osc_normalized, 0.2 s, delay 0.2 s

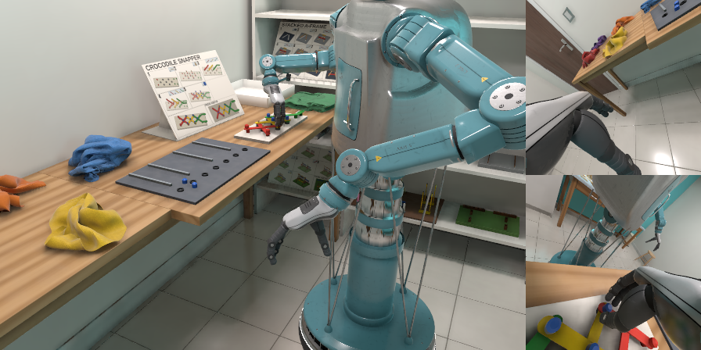R 243 -466 46, 0 0 -100, -7 100 0, 21, tips 15 29 125, 24 64 125, 6 65 125. L 348 400 27, 0 0 -100, -100 0 0, 96, tips 15 12 123, 21 -106 124, 4 -106 125. Base. Camera 540 1181 569, -13 -90 -41, -99 14 0

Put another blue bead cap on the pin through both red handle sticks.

[0.100, 0.141, 0.088, 0.000, -0.002, -0.036, 0.54, 0.000, 0.000, 0.000, 0.000, 0.000, 0.000, 0.006, -0.003, 0.000, 0.000, 0.000, 0.000, 0.000, 0.000, 0.000, -1.00, 0.000, 0.000, 0.000, 0.000, 0.000, 0.000, 0.000, 0.000, 0.000, 0.000, 0.000, 0.000]
